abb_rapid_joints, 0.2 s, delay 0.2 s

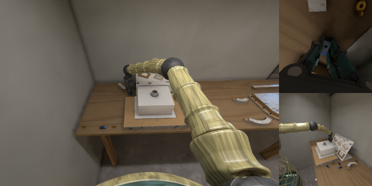R joints 94 18 47 49 -55 -67 -161, 970 -223 869, -8 0 -100, 4 -100 0, 17. Torso joints 753. Base. Head -19 41. Camera 131 -28 1610, 71 -24 -66, -32 -95 0
MoveAbsJ [93.5,17.6,46.7,49.1,-55.0,-66.6,-161.3], vmax, fine, tool0;
g_MoveTo 17.4;
Set_torso [753.5];
Set_base [0.0,0.0,0.0];
Set_head [-18.9,41.2];

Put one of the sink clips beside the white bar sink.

MoveAbsJ [100.5,20.3,46.8,55.0,-54.4,-70.1,-156.9], vmax, fine, tool0;
g_MoveTo 0.0;
Set_torso [752.4];
